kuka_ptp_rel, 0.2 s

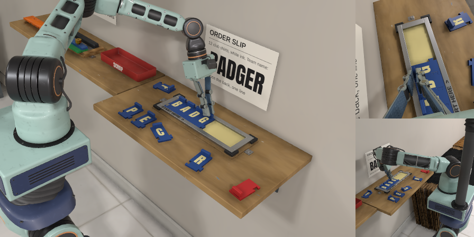R joints -46 74 -73 92 -125 -59 55, 572 -78 41, 1 -38 -93, -100 -2 0, 9. Torso joints 426. Base. Camera -285 -796 752, 58 59 -56, 73 -68 6

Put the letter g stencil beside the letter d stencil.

PTP_REL {A1 -0.27, A2 -0.06, A3 0.01, A4 0.44, A5 0.28, A6 0.44, A7 0.01}
GRIP(0.0)
